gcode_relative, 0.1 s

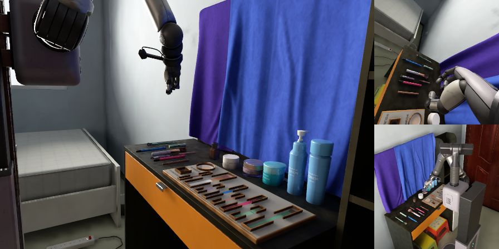R 394 -87 1007, 0 -1 -100, 55 83 -1, 12, tips 15 22 90, 14 57 91, 5 36 62, -9 34 55. Base. Camera 6 -849 1061, 51 84 -18, 86 -51 3

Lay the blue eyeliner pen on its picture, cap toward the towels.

G91 G1 X3.9 Y25.5 Z2.3 A0.3 B0.1 C3.1 S12.5
